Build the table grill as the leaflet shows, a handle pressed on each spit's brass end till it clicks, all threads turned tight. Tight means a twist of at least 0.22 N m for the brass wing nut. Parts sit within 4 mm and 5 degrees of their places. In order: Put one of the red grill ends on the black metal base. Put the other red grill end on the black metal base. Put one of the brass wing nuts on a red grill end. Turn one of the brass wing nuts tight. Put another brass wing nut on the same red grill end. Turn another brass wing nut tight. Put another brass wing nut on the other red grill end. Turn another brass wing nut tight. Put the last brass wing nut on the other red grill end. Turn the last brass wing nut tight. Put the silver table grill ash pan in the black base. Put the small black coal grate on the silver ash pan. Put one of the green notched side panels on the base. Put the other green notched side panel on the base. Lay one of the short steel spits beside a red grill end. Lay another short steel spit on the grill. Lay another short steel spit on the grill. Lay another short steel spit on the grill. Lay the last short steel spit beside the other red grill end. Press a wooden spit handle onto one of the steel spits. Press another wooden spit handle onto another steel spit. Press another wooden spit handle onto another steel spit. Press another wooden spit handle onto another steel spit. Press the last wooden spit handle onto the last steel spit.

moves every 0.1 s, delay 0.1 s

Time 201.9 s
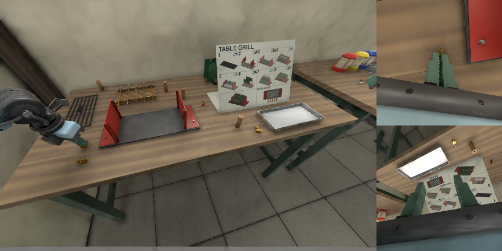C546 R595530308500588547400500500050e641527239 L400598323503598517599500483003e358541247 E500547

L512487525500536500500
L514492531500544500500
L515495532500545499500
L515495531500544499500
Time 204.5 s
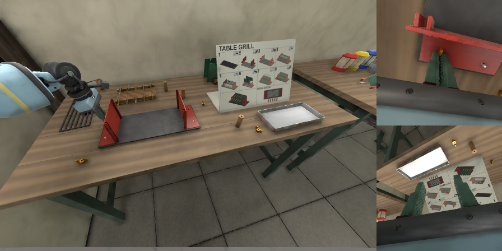C546 R595529308500588547400500500050e641526239 L410597352517598505526500404013e377541275 E500547

hold
L500496500
L500488499
L498486493499501501500
L495493482
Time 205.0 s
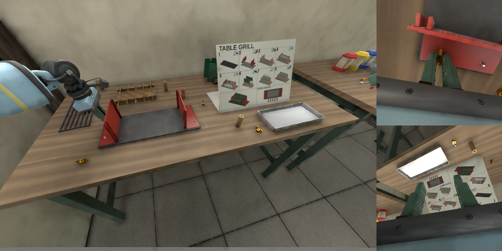C546 R595529308500588547400500500050e641526239 L410594351517598505526500404012e377539274 E500547

L494503480500500500488
L496510489
L496510499
L493505505
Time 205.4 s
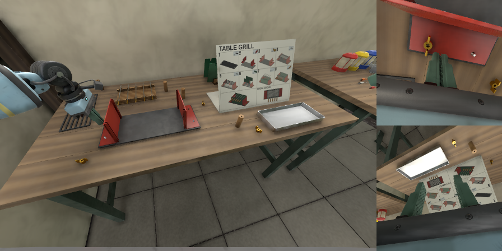C546 R595529308500588547400500500050e641526239 L408596346517598504526500403000e373540270 E500547

L490502512
L490501522
L495500525
L501500520
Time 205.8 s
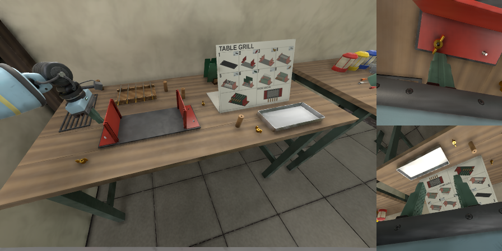C546 R595529308500588547400500500050e641526239 L405597352517598504526500403000e378541276 E500547

L511500514
L523500510
L526500506e511497510
L521500500e504494503
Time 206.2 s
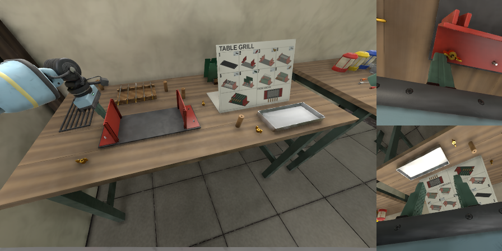C546 R595529308500588547400500500050e641526239 L411597358517598504526500403000e383541281 E500547

L513500489e493497494
L509500477
L505500474
L500500479
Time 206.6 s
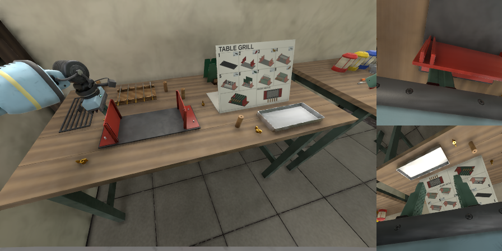C546 R595530308500588547400500500050e641527239 L416598352517598504526500403000e378540276 E500547

L489500487
L477501490
L473501494
L479501500
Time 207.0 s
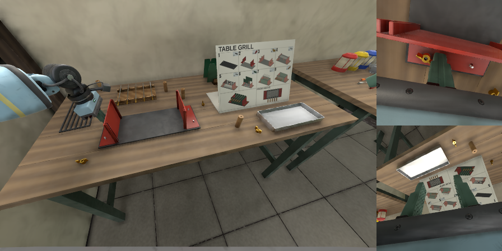C546 R595530308500588547400500500050e640527239 L412597347517598505526500403000e374541272 E500547

L487500511
L490500523
L495500526
L501500520
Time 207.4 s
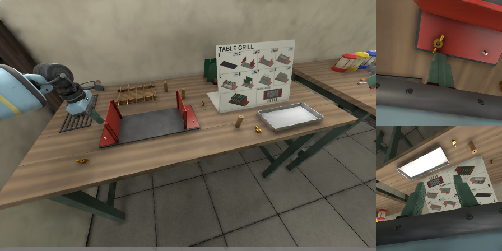C546 R595530308500588547400500500050e641527239 L404598352517598504526500403000e378541276 E500547

L511500514
L523499510
L526499506
L522500500
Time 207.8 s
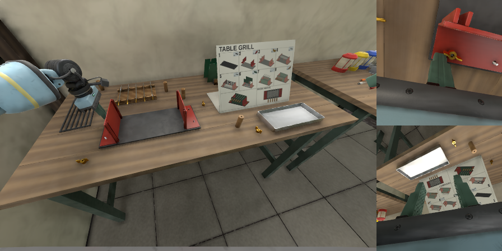C546 R595530308500588547400500500050e641527239 L410598358517598504526500403000e383542281 E500547

L514501489
L510500477
L505500474e482496484
L499500480
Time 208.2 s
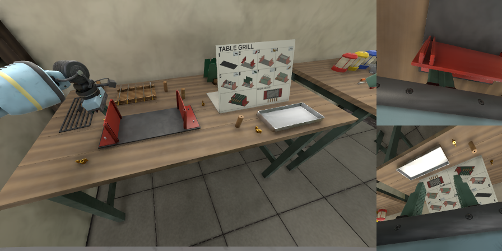C546 R595530308500588547400500500050e641527239 L416598352517598504526500403000e378541276 E500547

L489500487
L477501490
L474501494
L479501499
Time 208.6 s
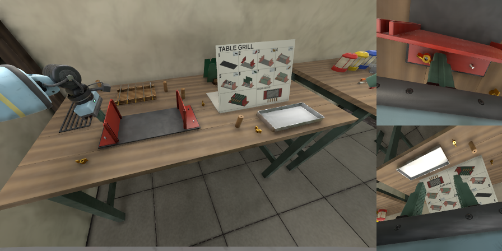C546 R595530308500588547400500500050e640527239 L410598346517598505526500403000e373541271 E500547

L486500510
L490500523
L494500523
L497500512
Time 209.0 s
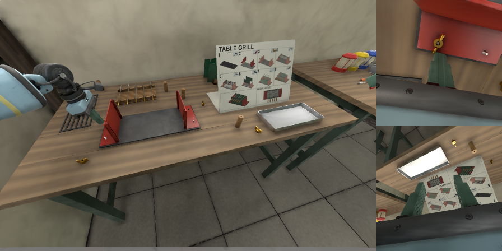C546 R595530308500588547400500500050e641527239 L405598352517598504526500403000e377541275 E500547

L499500503
hold
hold
L503500506
